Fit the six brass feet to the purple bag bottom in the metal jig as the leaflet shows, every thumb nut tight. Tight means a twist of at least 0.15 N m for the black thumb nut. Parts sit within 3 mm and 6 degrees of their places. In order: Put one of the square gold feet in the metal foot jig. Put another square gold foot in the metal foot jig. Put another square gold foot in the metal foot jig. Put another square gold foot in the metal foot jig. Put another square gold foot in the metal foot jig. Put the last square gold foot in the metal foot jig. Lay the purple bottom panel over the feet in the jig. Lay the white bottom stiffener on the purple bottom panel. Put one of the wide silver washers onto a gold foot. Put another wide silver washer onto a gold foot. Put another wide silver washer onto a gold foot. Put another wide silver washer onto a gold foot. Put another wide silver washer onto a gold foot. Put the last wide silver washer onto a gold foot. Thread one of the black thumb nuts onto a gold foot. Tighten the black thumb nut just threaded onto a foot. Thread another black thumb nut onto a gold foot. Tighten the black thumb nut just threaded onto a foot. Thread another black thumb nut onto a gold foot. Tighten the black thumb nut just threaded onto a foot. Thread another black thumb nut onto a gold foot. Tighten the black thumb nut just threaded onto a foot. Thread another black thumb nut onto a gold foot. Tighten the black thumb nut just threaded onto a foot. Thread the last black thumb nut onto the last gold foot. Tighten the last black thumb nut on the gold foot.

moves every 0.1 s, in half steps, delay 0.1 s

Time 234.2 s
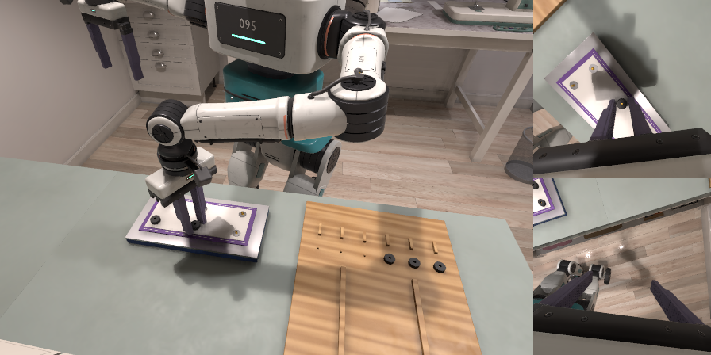C542 R401591460500600500418500557128e383550528 L462636360500600500436500424021e536559355

hold
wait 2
L500500498500546500500
L500500498500594500500
L500500498500608500500
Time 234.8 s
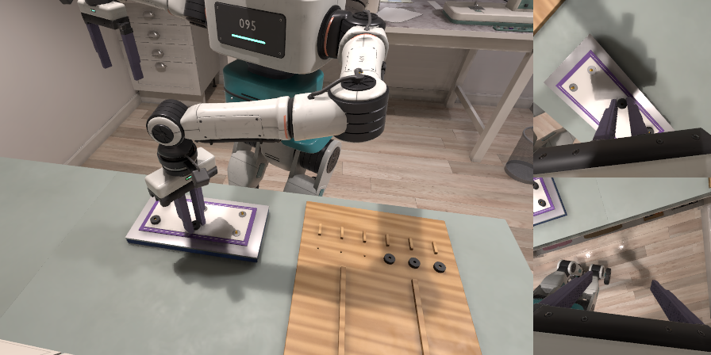C542 R401591460500600500418500557128e383550528 L462636360500600500419500442021e536559355

L500500498500608500500
L500500498500608500500
L500500498500608500500
L500500498498608500500e500494498
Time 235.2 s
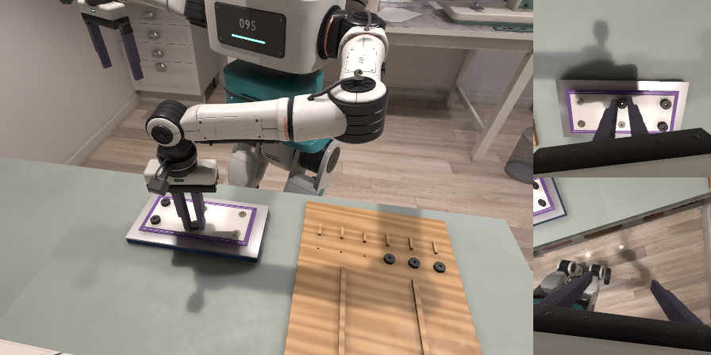C542 R401591460500600500418500557128e383550528 L462636360500600501401500511021e536560355

L500500498498608502500
L500500498500608500500
L500500498500610500500
L500500498500610500500
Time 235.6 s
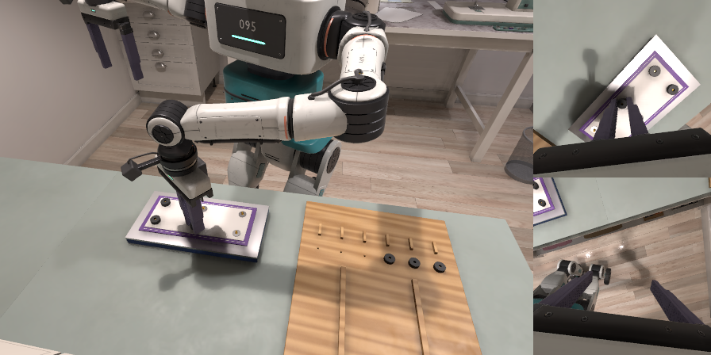C542 R401591460500600500418500557128e383550527 L462636360500600500450500587021e536560355

L500500498500608500500
L500500500500608500500
L500500500500608502500
L500500500500608502500
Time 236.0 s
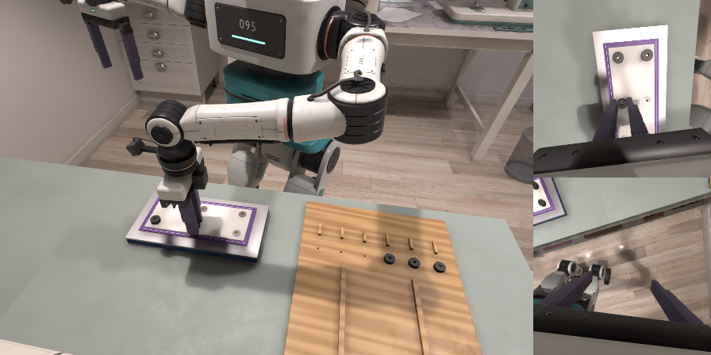C542 R401591460500600500418500557128e383550527 L462636360500600500521500598021e536560355

L500500500500608500500
L500500500500610500500e496494499
L500500500500610500500
L500500500500608500500
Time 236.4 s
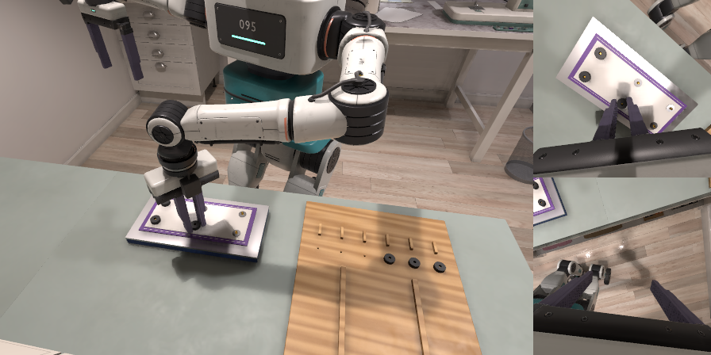C542 R401591460500600500418500557128e383550527 L462636360500600500592500540021e536560355

L500500500500608500500
L500500500500608500500
L500500500500608500500
L500500500500610500500
